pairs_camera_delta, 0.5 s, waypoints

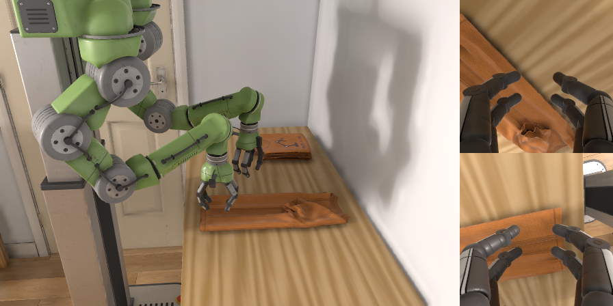R -36 154 1176, 0 88 48, -99 -6 11, 44, tips 18 -30 147, 18 30 146, -18 30 146, -18 -30 147. L 65 55 1355, 0 88 47, 60 -38 71, 44, tips 18 30 146, 18 -30 147, -18 -30 147, -18 30 147. Base. Camera 1554, 0 -89 -46

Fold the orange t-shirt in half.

R: position x=-15 y=+25 z=+11 rotation rx=+2.1 ry=-9.1 rz=-4.9 grip=+1 thumb thumb_x=+0 thumb_y=+0 thumb_z=+0 index index_x=+0 index_y=+0 index_z=+0 middle middle_x=+0 middle_y=+0 middle_z=+0 ring ring_x=+0 ring_y=+0 ring_z=+0 | L: position x=-90 y=+57 z=-38 rotation rx=-1.1 ry=+30.9 rz=+15.3 grip=+1 thumb thumb_x=+0 thumb_y=+0 thumb_z=+0 index index_x=+0 index_y=+0 index_z=+0 middle middle_x=+0 middle_y=+0 middle_z=+0 ring ring_x=+0 ring_y=+0 ring_z=+0 | base forward=+0 left=+0 turn_left=+0.0
